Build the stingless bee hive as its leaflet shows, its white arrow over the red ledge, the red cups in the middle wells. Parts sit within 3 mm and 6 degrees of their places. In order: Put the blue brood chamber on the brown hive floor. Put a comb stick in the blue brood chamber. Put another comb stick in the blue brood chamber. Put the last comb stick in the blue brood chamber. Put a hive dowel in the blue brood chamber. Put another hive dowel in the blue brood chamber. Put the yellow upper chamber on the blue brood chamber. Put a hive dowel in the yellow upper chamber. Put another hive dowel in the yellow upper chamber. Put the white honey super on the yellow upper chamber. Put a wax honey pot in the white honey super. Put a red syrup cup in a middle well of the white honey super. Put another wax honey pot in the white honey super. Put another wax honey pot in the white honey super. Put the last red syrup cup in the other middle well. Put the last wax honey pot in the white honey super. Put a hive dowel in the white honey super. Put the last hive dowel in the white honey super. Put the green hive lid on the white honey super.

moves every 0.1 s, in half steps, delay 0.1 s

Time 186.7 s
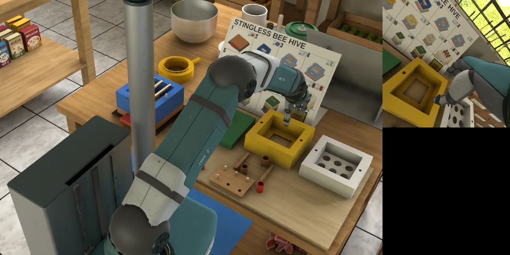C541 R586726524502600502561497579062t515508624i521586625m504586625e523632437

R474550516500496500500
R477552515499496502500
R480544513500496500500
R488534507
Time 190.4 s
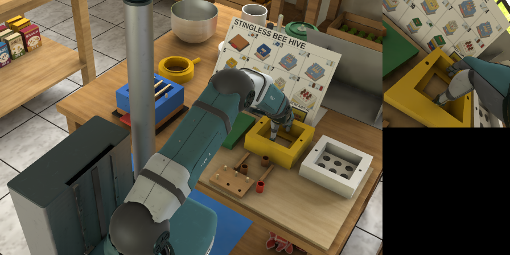C541 R580749528501600502558498581087t514500626i521605624m505598627e525644444

R499490502t507457479m497539484
R499478502t507456479
R499466502t507455478
R500454500t507454477
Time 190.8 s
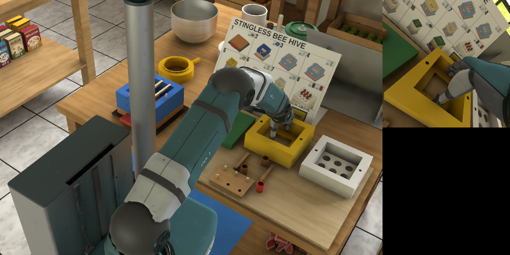C541 R580746529501600501558498581087t515501626i521606624m505599628e525642444

R498446499
R495436496
R486428491501498498500m496539484
R468430484501496498500t507454477
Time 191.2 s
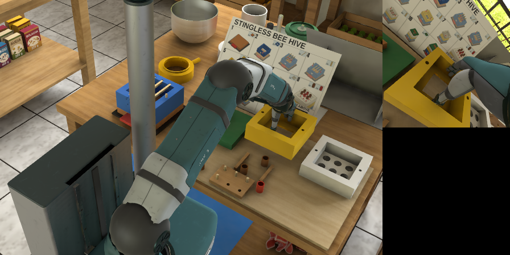C541 R579734528501600502558498582087t516501626i521605624m505599628e522634440

R447438477500496500500
R436446471499494502500
R433450470500494500500
R440456473500494500500t507454477
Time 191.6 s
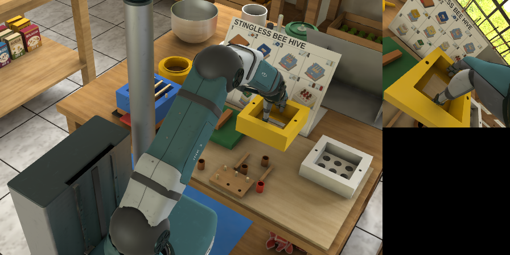C541 R567723522501600502554497584087t516500626i521605624m505598628e514622434

R449462477499494502500
R463474484497496501500
R474482490m495539484
R485488495500498500500
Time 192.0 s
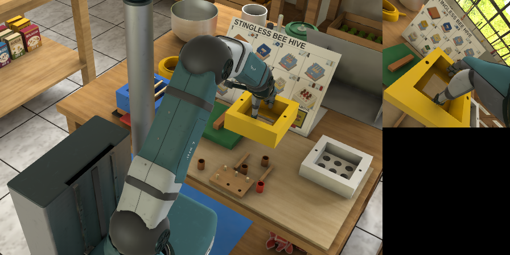C541 R559718519501600502552498585087t516500626i521605624m504598628e509616429

hold
hold
hold
B499500501
